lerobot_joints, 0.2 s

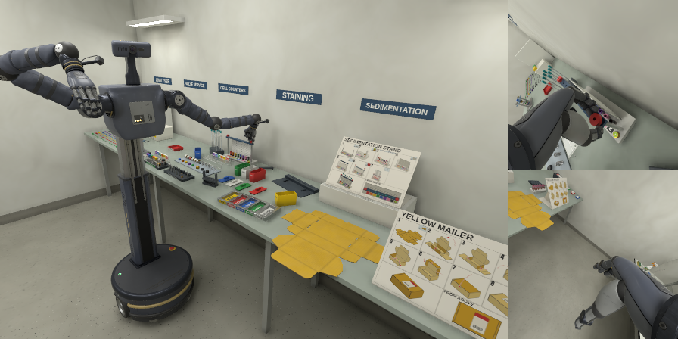R joints 9 120 21 118 109 -69 37, 425 -331 600, 0 0 -100, 100 0 0, 96, tips 15 -12 123, 21 106 124, 4 106 125, -13 107 122, -28 104 102. L joints 2 55 59 45 -15 -94 85, 101 850 201, 0 0 -100, 92 -38 0, 29, tips 15 -25 124, 24 -69 125, 6 -69 125, -10 -40 66, -22 -39 59. Torso joints 879. Base. Camera 1573 -670 777, -64 68 -36, 72 69 2
{"right_j1.pos": 8.8, "right_j2.pos": 120.1, "right_j3.pos": 20.7, "right_j4.pos": 118.0, "right_j5.pos": 109.4, "right_j6.pos": -68.9, "right_j7.pos": 37.1, "right_grip.pos": 100, "right_thumb_x.pos": 14.9, "right_thumb_y.pos": -12.1, "right_thumb_z.pos": 123.1, "right_index_x.pos": 21.1, "right_index_y.pos": 105.7, "right_index_z.pos": 124.2, "right_middle_x.pos": 4.0, "right_middle_y.pos": 106.3, "right_middle_z.pos": 125.3, "right_ring_x.pos": -12.5, "right_ring_y.pos": 106.7, "right_ring_z.pos": 121.6, "right_little_x.pos": -28.1, "right_little_y.pos": 104.4, "right_little_z.pos": 102.2, "left_j1.pos": 2.5, "left_j2.pos": 54.8, "left_j3.pos": 59.0, "left_j4.pos": 44.6, "left_j5.pos": -14.5, "left_j6.pos": -93.7, "left_j7.pos": 85.5, "left_grip.pos": 30, "left_thumb_x.pos": 14.8, "left_thumb_y.pos": -24.9, "left_thumb_z.pos": 124.2, "left_index_x.pos": 23.6, "left_index_y.pos": -69.0, "left_index_z.pos": 125.3, "left_middle_x.pos": 6.3, "left_middle_y.pos": -68.6, "left_middle_z.pos": 125.4, "left_ring_x.pos": -9.6, "left_ring_y.pos": -40.1, "left_ring_z.pos": 66.1, "left_little_x.pos": -21.7, "left_little_y.pos": -38.9, "left_little_z.pos": 59.4, "t1.pos": 879.0, "forward.pos": 0.0, "left.pos": 0.0, "turn_left.pos": 0.0}

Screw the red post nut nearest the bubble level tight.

{"right_j1.pos": 8.9, "right_j2.pos": 120.0, "right_j3.pos": 20.7, "right_j4.pos": 118.0, "right_j5.pos": 109.4, "right_j6.pos": -69.0, "right_j7.pos": 37.1, "right_grip.pos": 100, "right_thumb_x.pos": 14.9, "right_thumb_y.pos": -12.0, "right_thumb_z.pos": 123.1, "right_index_x.pos": 21.1, "right_index_y.pos": 105.6, "right_index_z.pos": 124.2, "right_middle_x.pos": 3.9, "right_middle_y.pos": 106.3, "right_middle_z.pos": 125.3, "right_ring_x.pos": -12.6, "right_ring_y.pos": 106.7, "right_ring_z.pos": 121.6, "right_little_x.pos": -28.2, "right_little_y.pos": 104.3, "right_little_z.pos": 102.2, "left_j1.pos": 1.6, "left_j2.pos": 54.3, "left_j3.pos": 59.5, "left_j4.pos": 46.0, "left_j5.pos": -14.2, "left_j6.pos": -93.6, "left_j7.pos": 84.3, "left_grip.pos": 20, "left_thumb_x.pos": 14.8, "left_thumb_y.pos": -29.9, "left_thumb_z.pos": 124.3, "left_index_x.pos": 23.6, "left_index_y.pos": -64.0, "left_index_z.pos": 125.3, "left_middle_x.pos": 6.3, "left_middle_y.pos": -63.4, "left_middle_z.pos": 125.4, "left_ring_x.pos": -9.6, "left_ring_y.pos": -40.2, "left_ring_z.pos": 66.2, "left_little_x.pos": -21.6, "left_little_y.pos": -38.8, "left_little_z.pos": 59.4, "t1.pos": 879.0, "forward.pos": 0.0, "left.pos": 0.0, "turn_left.pos": 0.0}
